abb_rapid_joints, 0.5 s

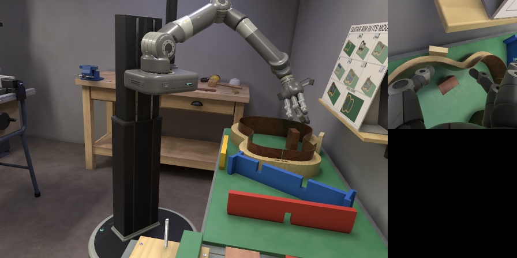R joints -94 58 -54 102 20 22 107, 550 438 1016, 62 -4 -79, 25 -94 25, 82, tips 0 -55 176, 30 124 158, 0 51 178, -30 125 157. Torso joints 884. Base. Camera 1114 -776 1346, -68 66 -32, 68 73 7
MoveAbsJ [-93.8,58.4,-53.7,101.8,20.0,22.1,106.6], vmax, fine, tool0;
g_MoveTo 82.0;
Set_thumb [0.0,-54.6,175.9];
Set_index [30.3,123.8,157.9];
Set_middle [0.0,50.7,178.1];
Set_ring [-30.3,124.6,157.1];
Set_torso [884.5];
Set_base [0.0,0.0,0.0];

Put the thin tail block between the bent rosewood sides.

MoveAbsJ [-89.1,63.5,-51.2,91.8,17.9,24.9,108.5], vmax, fine, tool0;
g_MoveTo 81.5;
Set_thumb [0.0,-53.4,175.9];
Set_index [30.3,125.2,157.2];
Set_middle [0.0,51.2,178.1];
Set_ring [-30.3,125.1,156.6];
